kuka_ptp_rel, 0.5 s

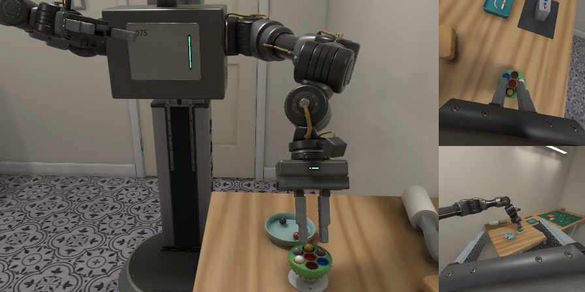R joints 125 49 -112 144 0 -30 -83, 442 -46 360, 50 86 -7, 85 -47 25, 110. L joints 88 33 -76 55 -69 -21 -71, 771 363 83, 53 3 -85, 7 -100 1, 22. Torso joints 675. Camera 1322 260 474, -92 -8 -39, -8 100 -2

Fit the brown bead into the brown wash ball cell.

L: PTP_REL {A1 -0.27, A2 -0.33, A3 -0.24, A4 -1.11, A5 -0.29, A6 -2.39, A7 3.58}
